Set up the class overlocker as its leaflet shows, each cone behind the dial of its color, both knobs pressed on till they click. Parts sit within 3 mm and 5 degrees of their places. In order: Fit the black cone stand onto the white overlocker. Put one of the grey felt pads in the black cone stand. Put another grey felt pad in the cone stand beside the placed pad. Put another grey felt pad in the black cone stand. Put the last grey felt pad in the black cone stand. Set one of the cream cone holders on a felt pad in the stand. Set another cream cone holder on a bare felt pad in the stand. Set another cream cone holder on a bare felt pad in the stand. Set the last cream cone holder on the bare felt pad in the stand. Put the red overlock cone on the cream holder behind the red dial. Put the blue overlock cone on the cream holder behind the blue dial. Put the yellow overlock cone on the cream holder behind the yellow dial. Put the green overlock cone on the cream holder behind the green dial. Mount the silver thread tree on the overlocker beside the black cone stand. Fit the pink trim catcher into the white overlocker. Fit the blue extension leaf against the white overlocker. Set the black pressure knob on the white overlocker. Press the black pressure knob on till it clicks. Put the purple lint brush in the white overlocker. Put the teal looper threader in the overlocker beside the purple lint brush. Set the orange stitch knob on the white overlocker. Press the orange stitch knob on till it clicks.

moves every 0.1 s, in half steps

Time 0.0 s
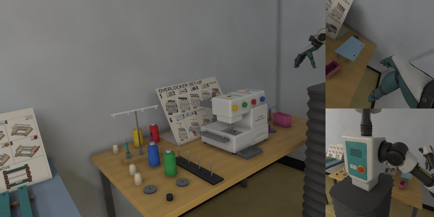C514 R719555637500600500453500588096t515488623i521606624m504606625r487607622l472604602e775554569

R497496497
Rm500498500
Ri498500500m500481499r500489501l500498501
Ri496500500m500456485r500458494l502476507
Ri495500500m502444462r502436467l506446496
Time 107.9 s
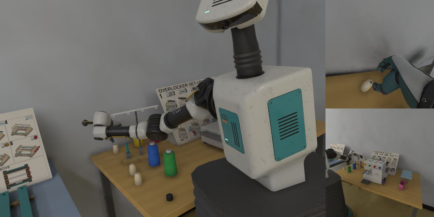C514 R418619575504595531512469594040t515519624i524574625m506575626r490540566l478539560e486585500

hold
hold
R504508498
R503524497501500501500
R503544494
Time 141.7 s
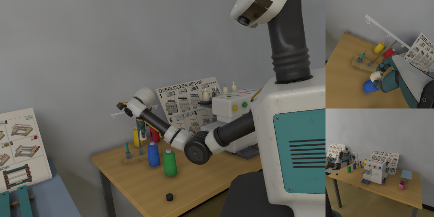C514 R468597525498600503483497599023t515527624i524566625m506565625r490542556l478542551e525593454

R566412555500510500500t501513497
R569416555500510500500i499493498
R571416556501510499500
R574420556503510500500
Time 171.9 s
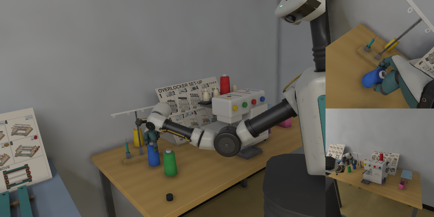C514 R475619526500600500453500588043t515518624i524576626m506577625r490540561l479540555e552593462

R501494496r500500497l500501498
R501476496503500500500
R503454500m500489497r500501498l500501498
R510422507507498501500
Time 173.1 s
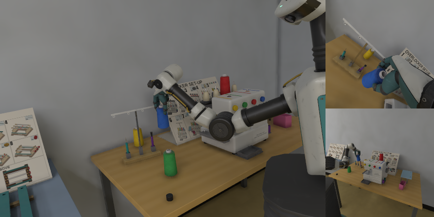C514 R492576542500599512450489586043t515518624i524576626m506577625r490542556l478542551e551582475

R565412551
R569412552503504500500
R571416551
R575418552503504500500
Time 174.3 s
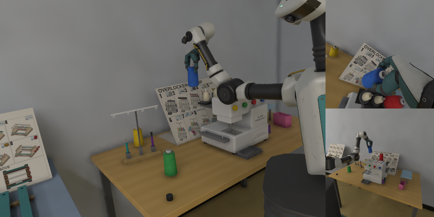C514 R538534575499599515459486590043t515518624i524576626m506577625r490542556l478542551e568555505

R593444553500510503500
R596448553499510501500
R598452554499510501500
R599458553499512501500
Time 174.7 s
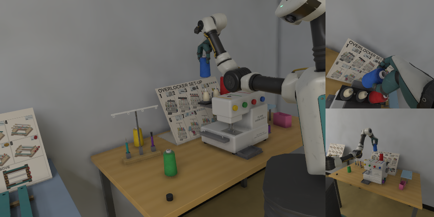C514 R557525586499599514465487593043t515518624i524576626m506577625r490542556l478542551e576545511

R600462551499512501500
R602470550497514500500
R606476551496514502500t500520496i499490498m500490498r500501500
R606490551496516502500
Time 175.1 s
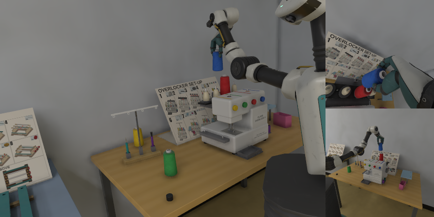C514 R577521597499599511474489596043t515518624i524576625m506577625r490542556l478542551e585533514

R607502550493518502500
R600526546492522500500
R589546537489522500500
R561564525489520500500
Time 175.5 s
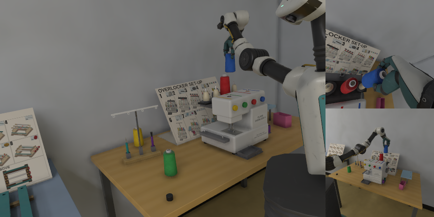C514 R595527606500600504488496599043t514518624i524576625m506577625r490543556l478542551e595526516

R536566512492516500500
R514550502496508499500
R504526496
R501506493500500500500
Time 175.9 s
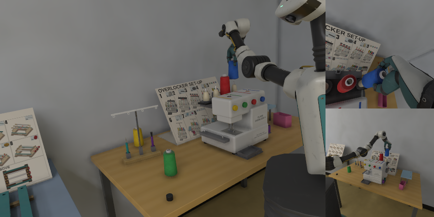C514 R598537607500600501493499600043t514518624i524576625m506577625r490543556l478542551e598533518

hold
hold
hold
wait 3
R501498493
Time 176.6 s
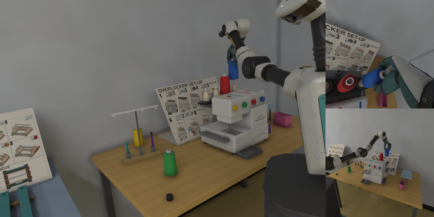C514 R598537607500600500493500600043t514518624i524576625m506577625r490543556l478542551e599534518

Rt502520496
hold
hold
R501502493
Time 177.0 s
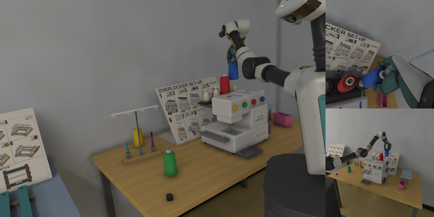C514 R598537607500600501493500600043t514518624i524576625m506577625r490543556l478542551e599535518

R501510490
R503520491
R501524493
R501540496
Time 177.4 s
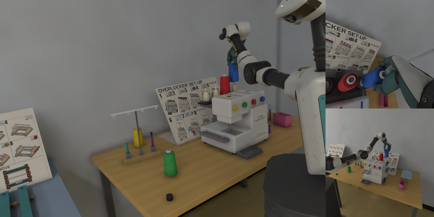C514 R598541606500600501493499600043t514518624i524576625m506577625r490543556l478542551e601541519

R501556496
R501564496
R503558494
R503540494
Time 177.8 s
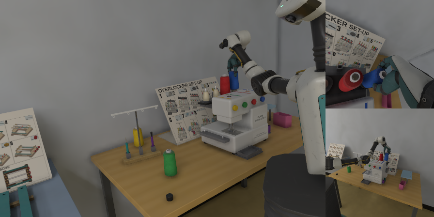C514 R598553606500600501493499600043t514518624i524576625m506577625r490543556l478542551e611554520

R501522493t502515497i499492499m500492498
R500506494t501505500i500497500m500497500
Rt500499500i500501500m500501500
Rt499497500i500503500m500503500
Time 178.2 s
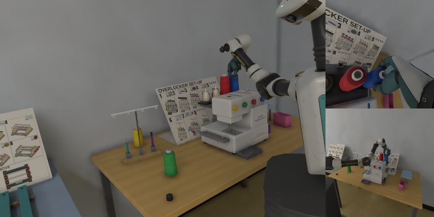C514 R598556606500600501493499600045t515517625i524576626m506577626r490543556l478542551e615557520

R501496496499500499500t499496500i500505500m500505500
Rt500490500i499511500m500511500r500499502l501499504
Rt500492500i500508500m500507500r500498506l500499503
Ri500504500r500499504l501498506
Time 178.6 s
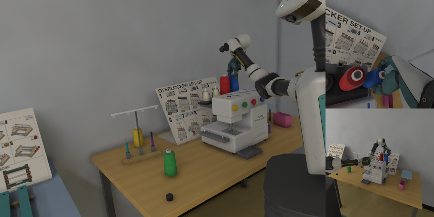C514 R598556606501600500493500600063t514509625i524586626m506587626r490542558l478541553e613557520

Rl500499503
Rt501500500m500499500r500498503l500500503
Rr500498504l500500502
hold
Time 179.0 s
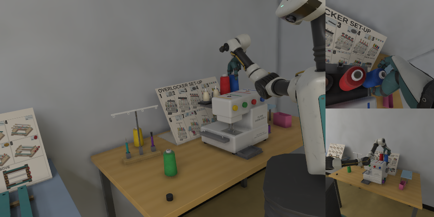C514 R598556606501600500493500600064t515507624i524586626m506586626r490540563l478540557e613557520

Rr500500502l500500502
Rr500501502l501500501
R501488496
R501474496l501499501
R500454497t500499500i500502500m500502500
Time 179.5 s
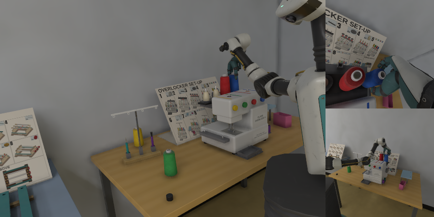C514 R598555606501600500493500600064t515507624i524586626m506586626r490540566l479540559e611555520

R497440497501498501500
R483432500504490501500
R462434505507480501500t500499500
R452446507508476500500
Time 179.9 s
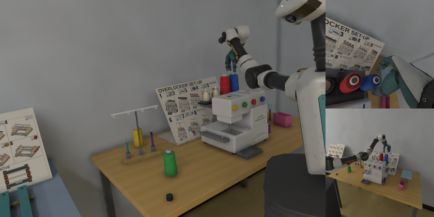C514 R595543607500600502487498599066t515507624i524588626m506588626r490540566l479539560e601543519

R462462502508480500500
R482480499506488500500
R496490499
hold
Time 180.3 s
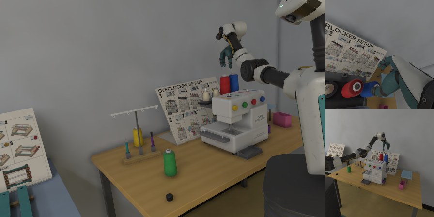C514 R590538609499600505477495597067t515506625i524588626m506588626r490540566l479539560e597537518

R500496494
hold
hold
B500500501
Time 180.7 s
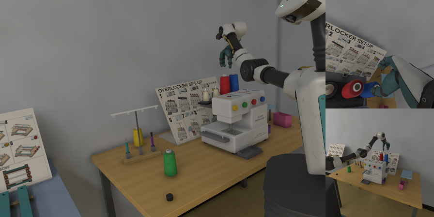C514 R589538609499600505477495597067t515506625i524588626m506588626r490540566l479539560e597537518

B504500508
B512499520
B521499535
B529499549
